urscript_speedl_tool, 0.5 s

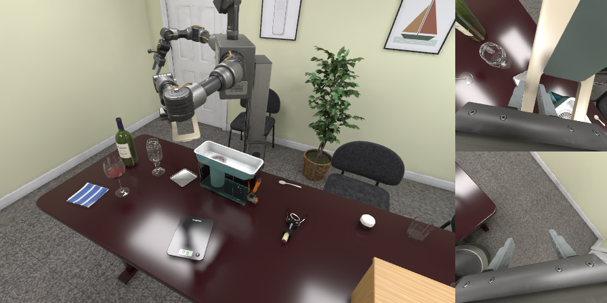R -551 532 1837, -45 89 3, -52 -29 80, 70. L -276 605 1101, -2 93 36, 98 -6 21, 26. Base. Camera 1722, 1 57 82, 100 -2 0

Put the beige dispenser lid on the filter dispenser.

speedl(in_tool([0.002, -0.001, 0.000, 0.00, 0.00, 0.00]), a=5) # right
rq_move(93) # right
speedl(in_tool([0.000, 0.001, 0.000, 0.00, 0.00, 0.00]), a=5) # left
rq_move(255) # left
set_base([-0.001, 0.000, 0.506])
